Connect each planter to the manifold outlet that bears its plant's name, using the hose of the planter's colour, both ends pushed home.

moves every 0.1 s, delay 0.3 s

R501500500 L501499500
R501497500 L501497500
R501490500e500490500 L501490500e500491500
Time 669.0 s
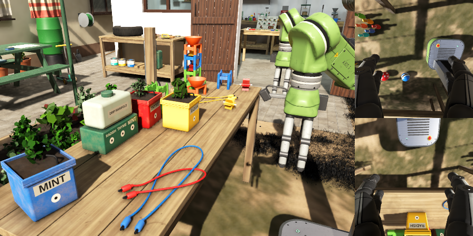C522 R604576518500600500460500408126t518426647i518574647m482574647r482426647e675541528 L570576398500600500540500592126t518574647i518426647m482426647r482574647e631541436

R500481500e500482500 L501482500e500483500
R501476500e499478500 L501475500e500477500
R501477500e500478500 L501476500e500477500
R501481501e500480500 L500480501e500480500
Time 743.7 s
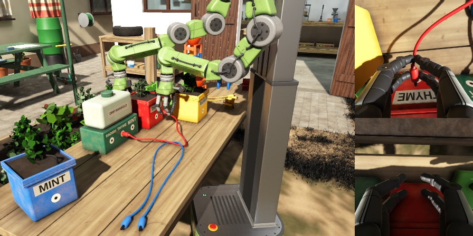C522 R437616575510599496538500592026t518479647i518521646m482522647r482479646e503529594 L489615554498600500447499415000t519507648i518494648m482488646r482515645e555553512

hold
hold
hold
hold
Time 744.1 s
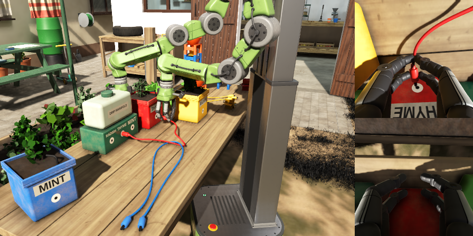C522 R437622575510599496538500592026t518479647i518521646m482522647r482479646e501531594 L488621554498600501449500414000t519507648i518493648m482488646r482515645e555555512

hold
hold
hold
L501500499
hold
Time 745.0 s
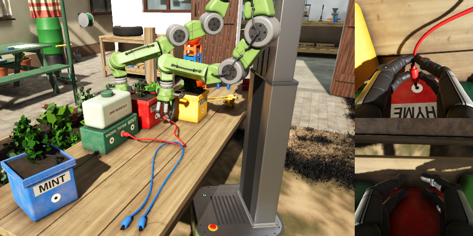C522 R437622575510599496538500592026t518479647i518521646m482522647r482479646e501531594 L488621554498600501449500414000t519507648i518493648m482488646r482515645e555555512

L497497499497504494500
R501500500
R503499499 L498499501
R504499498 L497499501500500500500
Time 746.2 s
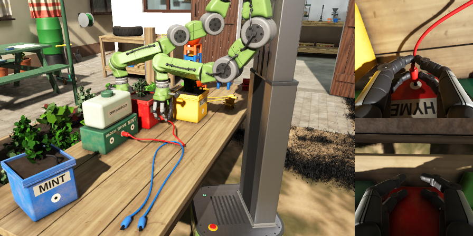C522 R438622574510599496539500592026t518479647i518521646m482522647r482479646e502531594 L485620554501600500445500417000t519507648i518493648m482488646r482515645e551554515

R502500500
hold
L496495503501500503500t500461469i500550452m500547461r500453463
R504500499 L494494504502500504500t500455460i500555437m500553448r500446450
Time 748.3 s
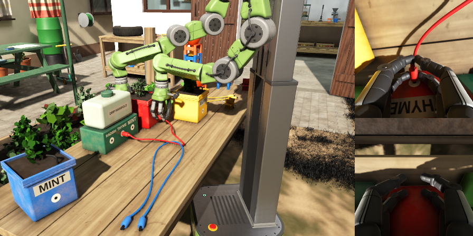C522 R438622574509600496540500592026t518479647i518521646m482522647r482479647e503531594 L482621555497600501445499416000t519507646i518495647m482487645r482513645e551555515

Rm500499500
hold
R502500499 Lt500455461m500554447r500447451
Rr500501500 Lt500463472i500547455m500547462r500454464
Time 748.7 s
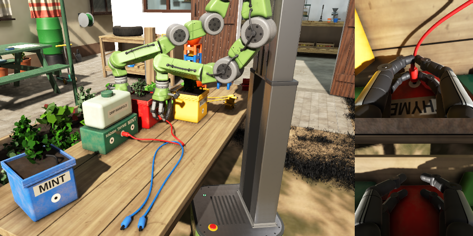C522 R438621574509599496540500592026t518479647i518521646m482520646r482479647e502531594 L483621555498600501445499416000t519507646i518495647m482487645r482513645e551555515

Rm500500501 Lt500488492i500519486m500522489r500478490
Lt500510500i500489499m500496500r500504501
Lt500515500i500483500m500491501r500508502
L500499501t500517502i500481501m500492501r500510502
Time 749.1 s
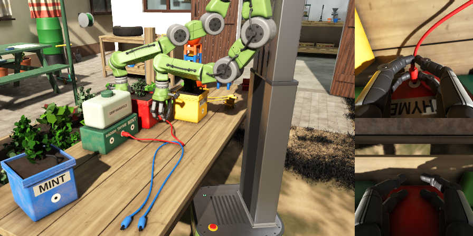C522 R438621574509600496540500592026t518479647i518521646m482520646r482479647e502531594 L483621555498600501445499416000t519507646i518495647m482487645r482514645e551555515

Lt500509501i500482502m500494501
Rm500501500r500502500 Lt500501500i500485501m500496500
Li500487501m500498500
L501499501500499500500i500488502m500500499
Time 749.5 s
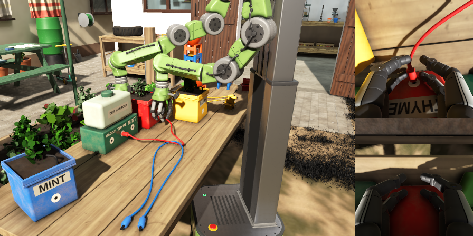C522 R438621574509600496540500592026t518479647i518521646m482520647r482479647e502531593 L483621555498600501445499416020t519521646i518485645m482479647r482520646e551555515

Rr500501499 L502499501501497500500i500489503m500503500r500501500
Rr500501499 L502499501501494500500i500489503r500500499
L503499501501492500500m500505500r500499500
Rr500499500 L505498501501491500500i500490503m500506499r500499500
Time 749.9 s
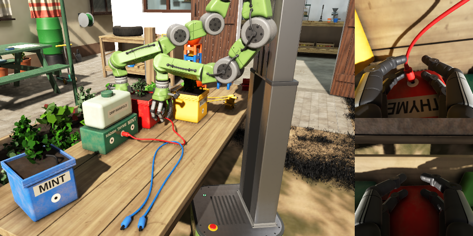C522 R438621574509600496540500592026t518479647i518521646m482521647r482479647e502531593 L483620555497600501446499416027t519522646i518479644m482475647r482523647e551555515

L505498500501491500500m500508498r500499500
L505499500501493500500m500509498r500499500
L504499500500495501500i500497501m500506498
L502499500500497501500i500507499m500501500
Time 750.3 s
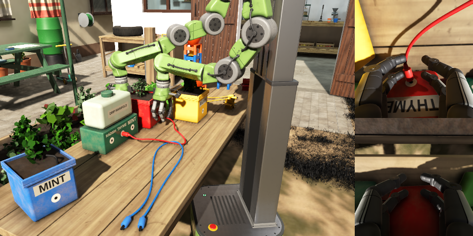C522 R438621574509599496540500592026t518479647i518521646m482521647r482480646e502531593 L484620555496600502454500411028t519522646i518478645m482473648r482523647e552555514

Li500509499m500499500
hold
Lm500498500
hold
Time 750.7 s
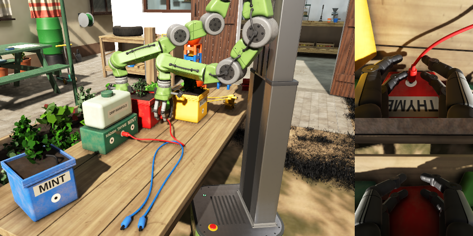C522 R438621574509599496540500592026t518479647i518521646m482521647r482479646e502531593 L485620555495600502461500408034t519522646i518472648m482480646r482522647e553555513

L503499500
L504499500
L505500500
L505500500
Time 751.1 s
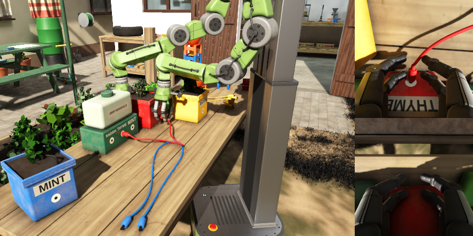C522 R438622574509599496540500592026t518479647i518521646m482521647r482479646e503531593 L485620555496600502461500408028t519522646i518478647m482479646r482522647e553555513

L505500500
hold
hold
Lt500498500i500503499m500501500r500498500
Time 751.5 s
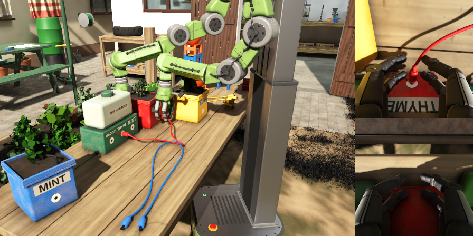C522 R438622574509600496540500592026t518479647i518521646m482521647r482479646e503531594 L486620555495600502461500408028t518522646i518478647m482478646r482522647e554555513

Lt500496500i500506499m500504500r500495500
Lt500496500i500506500r500495500
Lt500495500m500504500r500495500
Lt500495500i500505500m500504500r500495500
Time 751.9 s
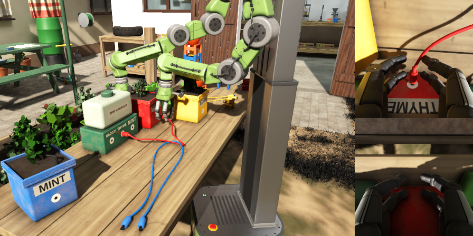C522 R438621574509600496540500592026t518479647i518521646m482521647r482479646e503531593 L486620555495600502461500408027t518522646i518479647m482478646r482521647e555555513

Lt500495500i500505500m500504500r500495500
Lt500494500i500505500m500499500r500495500
Lt500494500i500505500m500499500r500495500
Lt500493500i500505500r500499500
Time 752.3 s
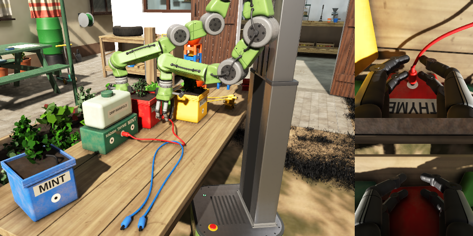C522 R438621574509600496540500592026t518479647i518521646m482521647r482479646e503531593 L487620555496600502461500408016t518517647i518485647m482482647r482516647e555555513

Lt500493499i500505500
Lt500492499i500506500
Lt500496498i500507499
Lt500495498i500503499m500503499r500498499
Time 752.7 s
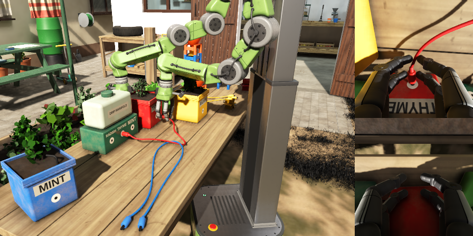C522 R438621574509600496540500592026t518479647i518521646m482521647r482479646e503531593 L487620555495600502461500408006t518512648i518490647m482480647r482512647e555555513

Lt500485493i500517492m500516494r500484493
Lt500475487i500529482m500530486r500471484
Lt500468481i500539473m500539478r500463476
hold
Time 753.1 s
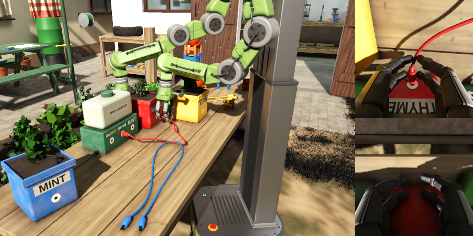C522 R438621574509600496540500592026t518479647i518521646m482521647r482479646e503531593 L487620555496600502461500408004t519512649i518492648m482480647r482512647e555555513

Lm500537479
hold
hold
hold
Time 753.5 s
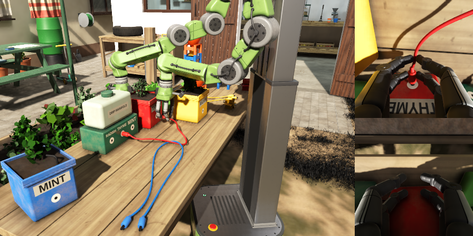C522 R438621574509600496540500592026t518479647i518521646m482521647r482479646e503531593 L487620555496600502461500408002t519510648i518492647m482483646r482510646e555555513

hold
hold
hold
R503501501500498500500 L496497501500501500500t499465477i500544466m500542472r500458469
R505502503500497500500e503505501 L492495502499503499500t499455462i500554442m500555451r500447447
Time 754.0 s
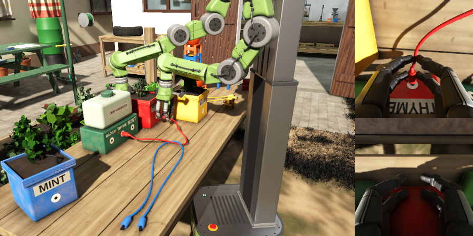C522 R438621574509600496540500592026t518479647i518521646m482521647r482479646e503531593 L487620555496600502461500408002t519510648i518492647m482483646r482510646e555555513

R506503502500497500500e505508501 L490494504t499454460i500555439m500556448r500446444
R507503500m500501500r500499500e506509501 L489495505500501501500t499454459i500555438m500556447r500446443
R509504499e506507499 L488495505t499454460i500555439
R511505498m500502500e508505500 L486494506
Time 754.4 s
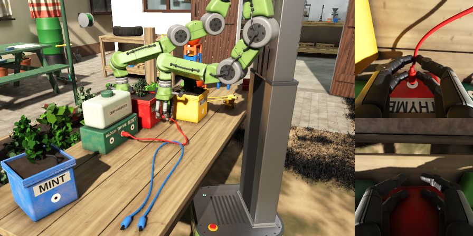C522 R439622574509600496538500592026t518479647i518521646m482521647r482479646e503532594 L486620555497600501460500409001t519510647i518492647m482483646r482510646e553555514

R513506497e510505499 L484493507
R514506497r500500501e511507499 L486493507
R514506497e510507499 L486493507t499453461i500554440m500556448r500446444
Rm500502500e510506499
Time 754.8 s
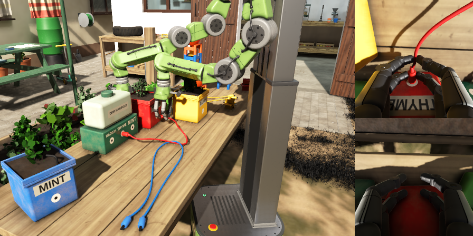C522 R439622574509599496538501593026t518479647i518521646m482520646r482478646e504533594 L484619556498600501459500409001t519510646i518493646m482484645r482509645e551555515

Rm500502500
R515507497
Rm500502500
hold
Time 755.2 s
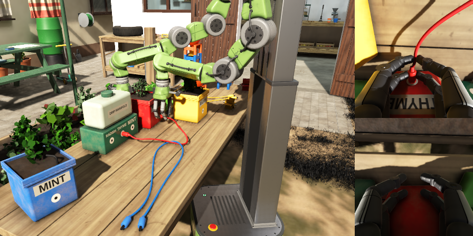C522 R439622574509599495538501593026t518479647i518521646m482521646r482479647e504533594 L484619556499600501459500409001t519510646i518493646m482484645r482510645e550555515

R514506497r500499500 L487493506
R511505498 L490494505
R508503499m500503501r500498501 L494496503t499454462i500554441m500555449r500447445
R504501499r500498501 L497497501t499464475i500545461m500547466r500455463
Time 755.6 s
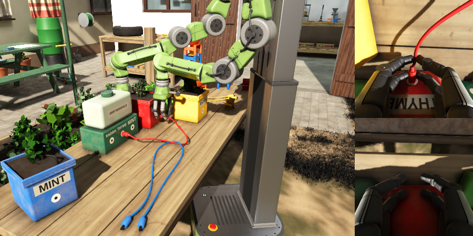C522 R439622574509599495538501593026t518479647i518521646m482521646r482479647e504533594 L484619556499600501459500409001t519510646i518493646m482484645r482510645e551555515

R501499500 L500499500t499488493i500516489m500521490r500483490
R499499501 L501499500t499509500i500489500m500498501r500509501
R498499501 L501499499t499512500i500485501m500495501r500512501
R497499502m500500499r500499500 Lt499513501i500483502m500494501r500513501
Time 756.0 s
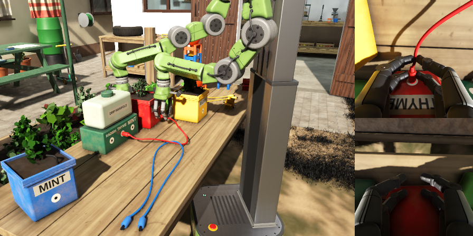C522 R439622574510599496537501593026t518479647i518521646m482522647r482479647e504533594 L484619556497600501459500409001t519510646i518493646m482483645r482510645e552555514

R496499502m500498499r500500499 L502500499i500490502r500508501
Rr500501499 Lt500501500i500497500m500498500r500502500
Rm500499500 Li500501500m500501500
Lt500498500m500501500
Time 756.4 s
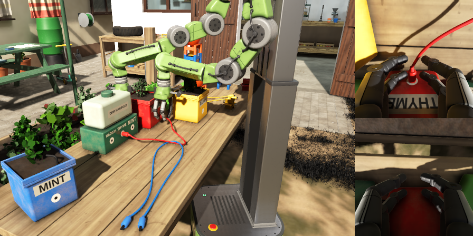C522 R437621575509599496537500593026t518479647i518521646m482523647r482477647e503533594 L484619555496600502459500409028t518523646i518479647m482479647r482521646e552555514

hold
R501498500 L501499499
R500493500 L501495498500499500500
R500486500500499500500 L501489496500497500500
R500478501500497500500 L502485491500494500500
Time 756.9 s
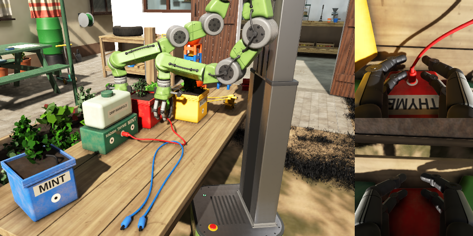C522 R437622575509600496537500593026t518479647i518521646m482522646r482478646e502532594 L485619555496600501459500409028t518522646i518478647m482478647r482522646e553556514

R499472501500496500500 L503484486500491500500
R498470501500496501500 L503484477500486500500
R498470502501495501500 L502483470500482500500
R498471502501494500500e501492500 L501485463499479499500
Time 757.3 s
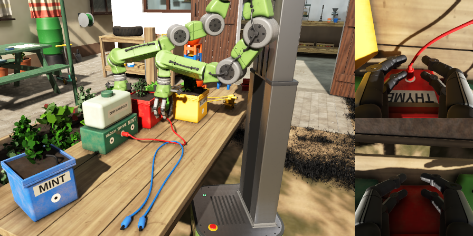C522 R436617575509600496535500594026t518479647i518521646m482522646r482478646e503531594 L485616554496600501463500407027t518522646i518478647m482478647r482522646e554555513

R498470502500494500500e499493500 L499487459499477499500
R498469502500493500500 L497490455500477499500
R498466502500493501500 L495493451500476499500
R500462503501491501500 L492496445499475499500
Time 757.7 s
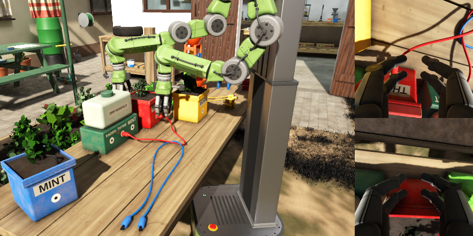C522 R435604576508600498528500596026t518479647i518521646m482522646r482478646e504527594 L486609542496600501486500401027t518522646i518478647m482478647r482522646e558554510

R501457503501490501500 L490497442499475499500
R502455503500489501500 L490499445499478500500
R503457502500490501500 L491500453499481500500
R503466502500492500500 L493500467499486500500
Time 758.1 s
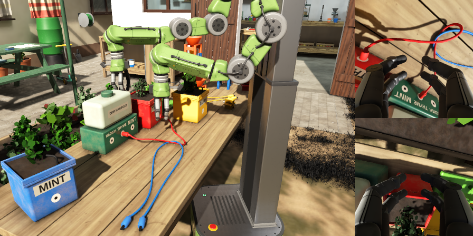C522 R434591577507600499518500598026t518479647i518521646m482522646r482478646e505523595 L484606522498600500520501402027t518522646i518478647m482478647r482522646e561553508

R503478502500494500500 L496500480499491500500
R502489502 L498500491
hold
R501499500
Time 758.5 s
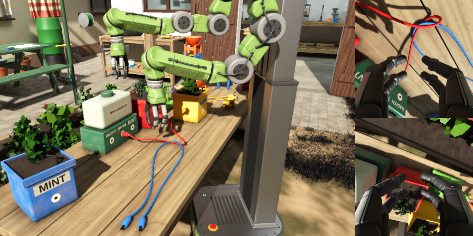C522 R435574578505600500504500600026t518479647i518521646m482522646r482478646e507516595 L480606502498600500546501411027t518522646i518478647m482478647r482522646e557553507

hold
hold
hold
B501503500
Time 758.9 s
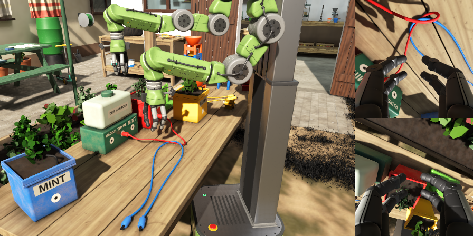C522 R435571578505600500501500600026t518479647i518521646m482522646r482478646e507515595 L479606500498600499549500413027t518522646i518478647m482478647r482522646e557553507

B505514500
B510528500
B515542500
B518550500
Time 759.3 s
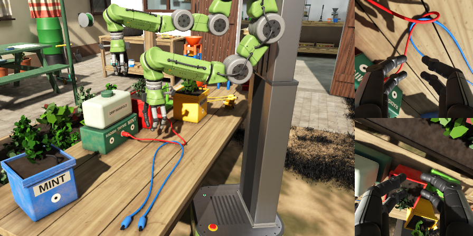C522 R435571578505600500502500600026t518479647i518521646m482522646r482478646e507515595 L479606500498600499549500413027t518522646i518478647m482478647r482522646e557553507

B520554501
B519552501
R502499503500500500500 B516544500
R503499506 B511532499
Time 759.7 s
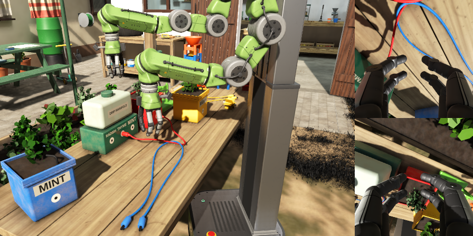C522 R431571563505600499502501600026t518479647i518521646m482522646r482478646e502515579 L475606485498600499549500413027t518522646i518478647m482478647r482522646e552553491

B506517500
L503497506
hold
hold
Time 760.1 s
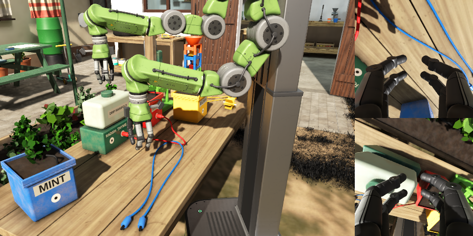C522 R425571541506600501501499600026t518479647i518521646m482522646r482478646e498515560 L469607463498600500549501413027t518522646i518478647m482478647r482522646e548553472

hold
hold
hold
hold
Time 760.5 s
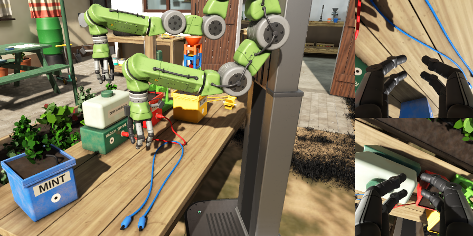C522 R426571543505600499501500600026t518479647i518521646m482522646r482478646e497515559 L470606465498600499549500413027t518522646i518478647m482478647r482522646e547553471

hold
hold
hold
L501494499500499500500
